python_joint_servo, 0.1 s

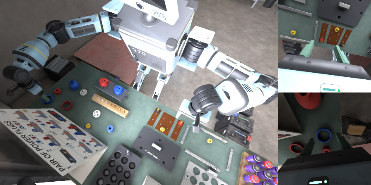R joints 114 43 -97 56 94 -83 13, 627 -418 50, 0 1 -100, -1 -100 -1, 72. L joints 124 78 -84 126 -79 100 -130, 377 360 174, -1 -1 -100, 1 -100 1, 68. Torso joints 418. Base. Camera 686 270 754, -47 -25 -85, -51 86 3
right.servo_j([1.994, 0.754, -1.688, 0.982, 1.638, -1.455, 0.234])
right.gripper.move(0.072)
left.servo_j([2.173, 1.355, -1.469, 2.193, -1.380, 1.752, -2.277])
left.gripper.move(0.068)
torso.move(0.418)
base.move(0.000, 0.000, 0.000)

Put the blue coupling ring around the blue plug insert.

right.servo_j([1.978, 0.759, -1.687, 1.002, 1.632, -1.439, 0.249])
